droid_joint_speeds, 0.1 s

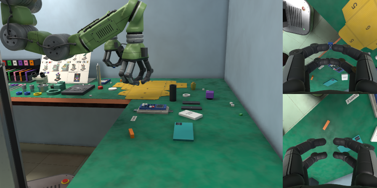R joints 32 -6 70 54 105 165 47, 450 -429 200, 0 0 -100, 90 44 0, 14, tips 18 -15 130, 18 15 130, -18 14 130, -18 -14 130. L joints -18 -9 67 62 74 -160 -78, 486 51 193, 3 -7 -100, 98 21 1, 5, tips 18 11 131, 18 -10 131, -18 -6 129, -18 6 130. Torso joints 713. Base. Camera 191 -1222 398, 32 91 -27, 94 -34 -3

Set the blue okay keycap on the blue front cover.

[0.00, 0.01, -0.01, 0.00, 0.00, 0.00, 0.00, 0.89, 0.000, 0.000, 0.000, 0.000, 0.000, 0.000, 0.000, 0.000, 0.000, 0.000, 0.000, 0.000, -0.56, 0.03, -0.56, 0.38, -0.06, 0.08, -0.92, 1.00, 0.000, 0.000, 0.000, 0.000, 0.000, 0.000, 0.000, 0.000, 0.000, 0.000, 0.000, 0.000, 0.000, 0.000, 0.000, 0.00]
